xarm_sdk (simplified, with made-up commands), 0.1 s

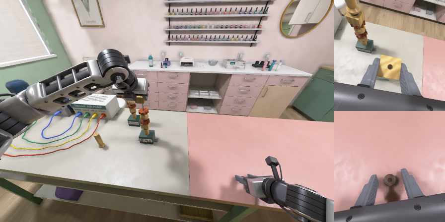R 383 -294 16, 60 11 -79, 18 -98 0, 46. L 535 171 295, 66 0 -76, -1 -100 0, 37. Base. Head 6 36. Camera 128 10 524, 81 9 -58, 11 -99 0
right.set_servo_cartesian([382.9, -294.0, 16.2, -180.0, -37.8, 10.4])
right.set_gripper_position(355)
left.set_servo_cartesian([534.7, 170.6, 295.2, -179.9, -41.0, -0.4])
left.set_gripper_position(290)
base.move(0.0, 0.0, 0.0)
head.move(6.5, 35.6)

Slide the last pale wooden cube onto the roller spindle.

right.set_servo_cartesian([382.6, -293.9, 16.4, -180.0, -37.9, 10.5])
left.set_servo_cartesian([546.7, 170.9, 291.2, -180.0, -41.3, -0.4])
left.set_gripper_position(213)
